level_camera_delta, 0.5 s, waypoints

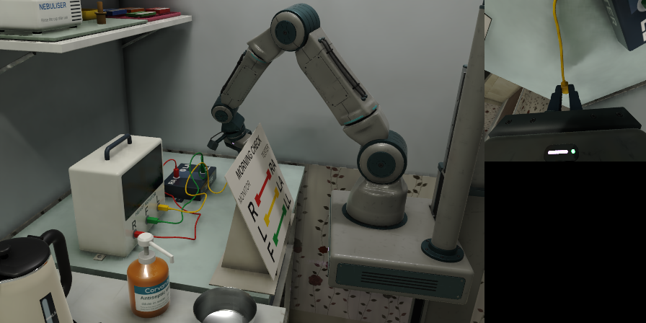R 33 562 1359, 35 90 27, -63 1 78, 13. Base. Camera 645, 1 38 93, 100 -2 0

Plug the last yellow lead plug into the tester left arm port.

R416361531454493547487
